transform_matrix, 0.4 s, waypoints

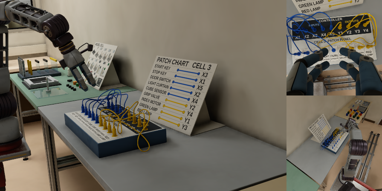R 632 -415 217, 39 -4 -92, -7 -100 1, 25, tips 19 -21 146, 18 20 146, -18 20 147, -18 -20 146. Base. Camera 219 -1824 510, 41 88 -23, 90 -43 -6
matrix: 0.918 -0.073 0.391 0.632 -0.062 -0.997 -0.041 -0.415 0.393 0.013 -0.920 0.217; gripper: 0.025; thumb: 0.019 -0.021 0.146; index: 0.018 0.020 0.146; middle: -0.018 0.020 0.147; ring: -0.018 -0.020 0.146
base: 0.000 0.000 0.000

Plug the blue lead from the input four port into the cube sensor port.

matrix: 0.929 -0.002 0.371 0.629 0.000 -1.000 -0.005 -0.417 0.371 0.005 -0.929 0.255; thumb: 0.019 -0.021 0.147; index: 0.018 0.021 0.146
